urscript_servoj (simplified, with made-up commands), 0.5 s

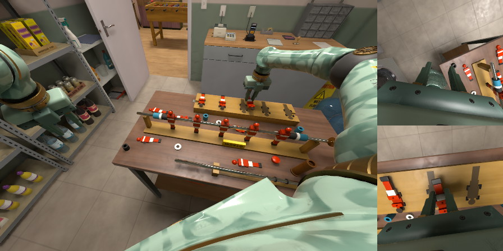R joints 104 60 -122 60 131 -85 47, 503 -552 84, 0 -1 -100, -45 -89 1, 22. L joints 80 41 -60 106 125 -140 -51, 500 219 213, 19 6 -98, 32 -95 0, 42. Torso joints 368. Base. Head -23 50. Camera 126 -30 520, 59 -25 -77, -39 -92 0
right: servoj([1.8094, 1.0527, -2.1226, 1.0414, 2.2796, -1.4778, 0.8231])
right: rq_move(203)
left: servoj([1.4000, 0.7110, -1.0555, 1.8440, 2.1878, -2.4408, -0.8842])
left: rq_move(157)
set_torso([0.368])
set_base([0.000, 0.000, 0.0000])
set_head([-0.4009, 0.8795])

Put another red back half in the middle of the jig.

right: servoj([1.7630, 0.9720, -2.1224, 0.9550, 2.3111, -1.4527, 0.9437])
right: rq_move(223)
left: servoj([1.3992, 0.7111, -1.0545, 1.8433, 2.1875, -2.4403, -0.8855])
left: rq_move(156)
